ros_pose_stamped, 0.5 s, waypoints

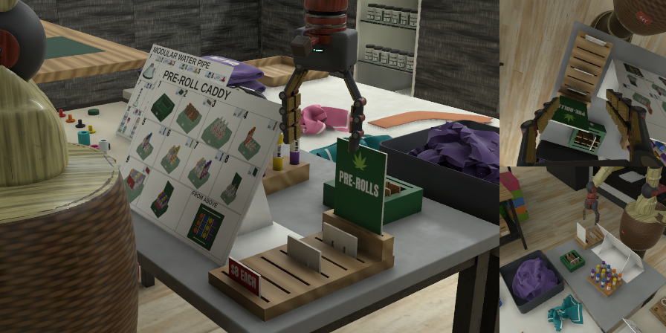R 517 -55 234, 1 0 -100, -58 82 0, 98. Base. Camera -61 -1024 598, 39 85 -35, 91 -42 0
pose: {position: {x: 0.5166, y: -0.0546, z: 0.2343}, orientation: {x: -0.304, y: 0.953, z: 0.000, w: 0.004}}
gripper: {position: 0.0977}
base: {forward: 0.0000, left: 0.0000, turn_left: 0.000}

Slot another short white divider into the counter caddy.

pose: {position: {x: 0.4730, y: -0.0763, z: 0.1360}, orientation: {x: -0.143, y: 0.990, z: 0.001, w: -0.002}}
gripper: {position: 0.0985}
base: {forward: 0.0000, left: 0.0003, turn_left: 0.000}
